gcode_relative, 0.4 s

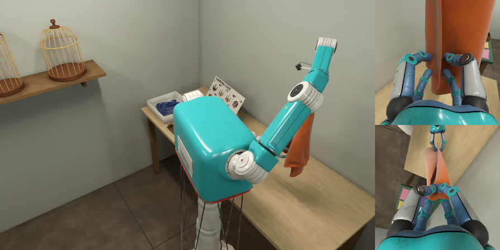R 480 -34 707, 1 1 -100, 100 -9 1, 0, tips 0 -7 123, 6 0 125, 0 6 125, -8 0 125. L 461 4 338, 69 -72 -5, -50 -53 69, 35, tips 0 24 123, 23 0 123, 0 -24 123, -23 0 123. Base. Camera -420 -893 1353, 26 76 -59, 94 -34 -2

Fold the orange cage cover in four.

T2 G91 G1 X0.0 Y0.0 Z0.0 A0.0 B0.0 C0.0 S21.9
T2 M100 (thumb) 0.0 -5.9 0.0
T2 M100 (index) -5.2 0.0 0.1
T2 M100 (middle) 0.0 3.3 0.1
T2 M100 (ring) 5.2 0.0 0.1
